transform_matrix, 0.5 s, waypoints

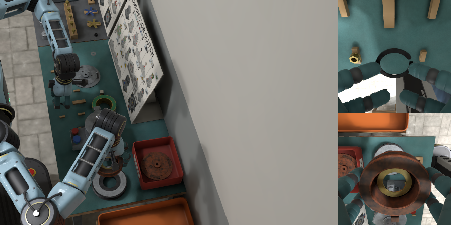R 368 -310 232, 0 0 -100, -100 9 0, 79, tips 19 -47 131, 19 48 131, -19 48 131, -19 -48 131. L 295 81 41, -20 2 -98, -9 -100 0, 31, tips 19 23 109, 19 -24 109, -19 -13 105, -19 14 105. Base. Camera 135 -960 1553, 30 48 -82, 93 -35 13
right matrix: -0.087 -0.996 -0.004 0.368 -0.996 0.087 0.001 -0.310 0.000 0.004 -1.000 0.232; gripper: 0.079; thumb: 0.019 -0.047 0.131; index: 0.019 0.048 0.131; middle: -0.019 0.048 0.131; ring: -0.019 -0.048 0.131
left matrix: 0.975 -0.095 -0.202 0.295 -0.093 -0.995 0.018 0.081 -0.203 0.002 -0.979 0.041; gripper: 0.031; thumb: 0.019 0.023 0.109; index: 0.019 -0.024 0.109; middle: -0.019 -0.013 0.105; ring: -0.019 0.014 0.105
base: 0.000 0.000 0.000

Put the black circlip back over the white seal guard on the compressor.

right matrix: -0.087 -0.996 -0.004 0.368 -0.996 0.087 0.000 -0.310 0.001 0.004 -1.000 0.234; gripper: 0.065; thumb: 0.019 -0.010 0.124; index: 0.021 -0.007 0.115; middle: -0.017 -0.007 0.115; ring: -0.017 0.007 0.115
left matrix: 0.904 -0.381 -0.196 0.345 -0.372 -0.925 0.081 -0.023 -0.212 0.000 -0.977 0.202; gripper: 0.016; thumb: 0.018 0.017 0.106; index: 0.019 -0.014 0.104; middle: -0.019 -0.013 0.104
